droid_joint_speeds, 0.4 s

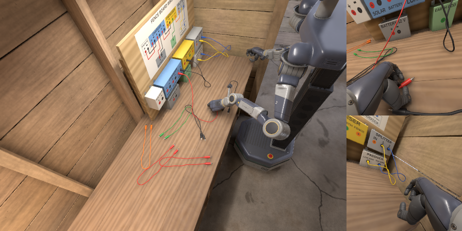R joints -32 -46 -3 130 -70 -61 99, 327 -231 81, 53 -9 -85, 68 -55 48, 11, tips 17 29 106, 18 65 108, 6 43 74, -10 40 66, -21 39 60. L joints 89 57 -124 109 15 -41 81, 431 246 -4, 12 -32 -94, -94 -34 0, 10, tips 18 -29 106, 18 -65 108, 6 -43 74, -10 -40 66, -21 -39 59. Torso joints 636. Base. Camera 201 1015 1047, 37 -46 -81, -88 -44 -16

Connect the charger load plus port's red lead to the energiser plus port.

[0.00, 0.00, 0.00, 0.00, 0.00, 0.00, 0.00, 0.89, 0.000, 0.000, 0.000, 0.000, 0.000, 0.000, 0.000, 0.000, 0.000, 0.000, 0.000, 0.000, 0.000, 0.000, 0.000, 0.10, -0.26, 0.02, 0.08, -0.28, -0.39, 0.20, 0.89, 0.000, 0.000, 0.000, 0.000, 0.000, 0.000, 0.000, 0.000, 0.000, 0.000, 0.000, 0.000, 0.000, 0.000, 0.000, 0.000, 0.000, 0.000, 0.000]
